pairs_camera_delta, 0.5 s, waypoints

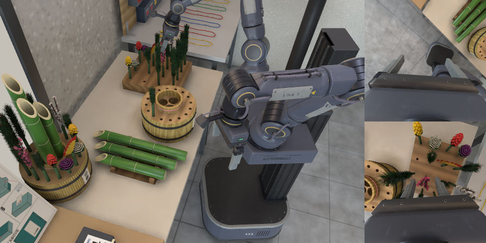R -94 -363 1529, -34 64 69, -5 -75 67, 51. L 118 75 892, -6 68 73, -31 -71 63, 110. Base. Camera 1142, 3 -67 -74

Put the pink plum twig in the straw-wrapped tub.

R: position x=+0 y=+0 z=-1 rotation rx=-0.1 ry=+0.0 rz=-0.2 grip=-25 | L: position x=+0 y=+0 z=+0 | base forward=+0 left=+0 turn_left=+0.0
